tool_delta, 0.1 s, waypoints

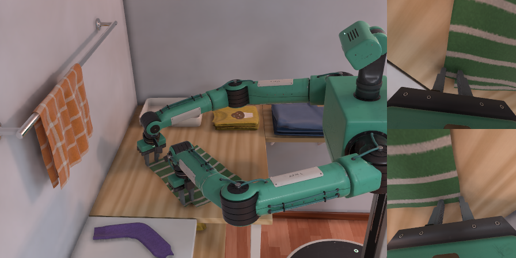R -233 1010 1441, -11 98 17, -84 0 -55, 33. L -81 1009 1187, 2 100 2, 86 -3 50, 25. Base. Camera 1807, -3 51 86, 100 6 0

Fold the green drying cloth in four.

R502500507500500500500 L499500508500500500500 B501500500
